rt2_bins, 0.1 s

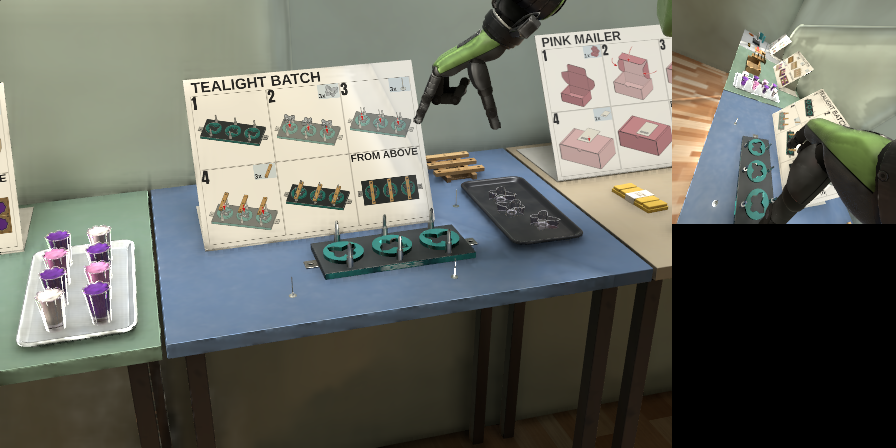R 366 -337 249, 0 0 -100, 100 0 0, 72, tips 15 -12 123, 15 106 124, 6 43 74, -10 40 66. Base. Camera 201 843 648, 26 -86 -44, -96 -28 -3

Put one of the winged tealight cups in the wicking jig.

0 128 128 128 128 128 128 65 128 128 128 128 128 128 128 128 128 128 128 128 125 128 127
